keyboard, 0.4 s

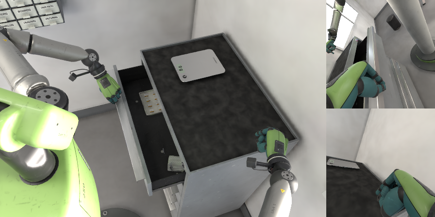R 345 809 467, -14 76 64, 36 -56 74, 0, tips 21 44 80, 18 48 125, 6 43 74, -10 40 66, -22 38 60. L -221 935 713, 17 98 11, -53 0 85, 0, tips 15 -41 125, 17 -50 125, 6 -45 65, -10 -42 58, -21 -41 52. Camera 1049, 0 81 58, 100 0 0

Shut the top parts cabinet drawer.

L> d66 w21 index 0 1 0 ring 0 -1 -1
